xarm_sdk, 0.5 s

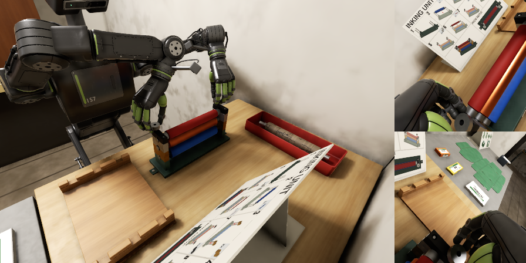R 430 39 985, 0 0 -100, 22 -98 0, 28, tips 14 27 123, 23 70 125, 3 70 125, -12 66 122, -28 68 109. L 430 308 990, -1 0 -100, -91 42 1, 30, tips 16 -26 124, 22 -72 126, 4 -70 126, -12 -65 122, -27 -66 109. Base. Camera 867 -193 1321, -59 55 -60, 67 75 3
right.set_servo_cartesian([430.3, 39.4, 985.2, 179.9, -0.1, 12.7])
right.set_gripper_position(250)
right.move_thumb(14.4, 26.9, 122.9)
right.move_index(23.0, 70.5, 125.4)
right.move_middle(2.5, 69.8, 125.2)
right.move_ring(-12.5, 66.2, 121.9)
right.move_little(-27.5, 67.7, 109.1)
left.set_servo_cartesian([429.9, 307.7, 990.3, 179.5, -0.1, -115.0])
left.set_gripper_position(269)
left.move_thumb(16.1, -25.6, 123.9)
left.move_index(21.7, -71.8, 125.8)
left.move_middle(3.5, -70.2, 125.7)
left.move_ring(-12.3, -64.6, 121.5)
left.move_little(-27.0, -66.4, 109.4)
base.move(0.0, 0.0, 0.0)

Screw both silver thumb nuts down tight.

right.set_servo_cartesian([430.1, 38.6, 984.3, 180.2, 0.0, 18.1])
right.set_gripper_position(280)
right.move_thumb(14.3, 24.3, 123.7)
right.move_index(22.0, 70.1, 125.5)
right.move_middle(3.6, 70.6, 125.2)
right.move_ring(-12.5, 72.1, 122.0)
right.move_little(-27.5, 73.4, 109.1)
left.set_servo_cartesian([431.3, 307.5, 990.3, 179.5, -0.2, -109.6])
left.set_gripper_position(298)
left.move_thumb(16.1, -23.6, 123.9)
left.move_index(21.7, -72.4, 125.8)
left.move_middle(4.5, -72.0, 124.8)
left.move_ring(-12.3, -65.4, 121.5)
left.move_little(-27.0, -67.1, 109.3)
